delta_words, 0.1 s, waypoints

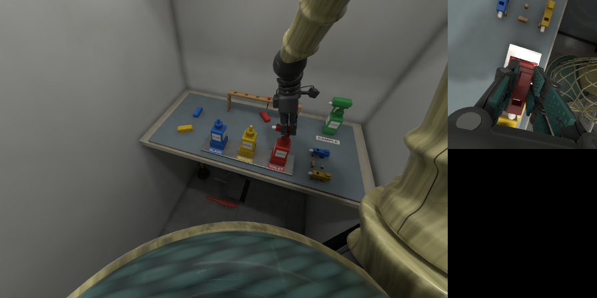R 237 431 470, 24 97 -9, -34 0 -94, 21. Camera 644, 0 76 65, 100 0 0

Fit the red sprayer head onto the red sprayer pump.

R right 1 down 1 tipaway 0 close 21
